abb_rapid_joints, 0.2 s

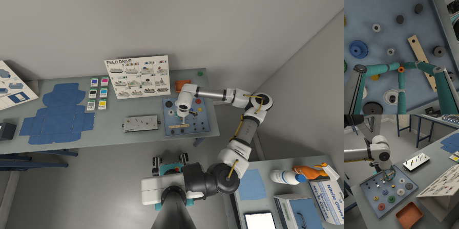R joints 97 46 -101 115 -94 81 129, 434 -121 824, 0 0 -100, -51 86 0, 9, tips 0 -11 199, 9 5 199, -10 6 199. Torso joints 288. Base. Camera 109 -14 1787, 36 -4 -93, -12 -99 0
MoveAbsJ [96.5,45.8,-101.1,114.8,-93.7,80.7,128.5], vmax, fine, tool0;
g_MoveTo 9.3;
Set_thumb [0.0,-11.4,199.2];
Set_index [8.6,4.7,199.0];
Set_middle [-10.4,6.0,199.4];
Set_torso [288.4];
Set_base [0.0,0.0,0.0];

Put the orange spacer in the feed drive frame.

MoveAbsJ [99.5,45.4,-98.8,115.3,-90.0,83.9,129.0], vmax, fine, tool0;
g_MoveTo 0.0;
Set_thumb [0.0,-4.6,196.9];
Set_index [-1.4,-0.3,195.0];
Set_middle [0.7,-0.7,195.2];
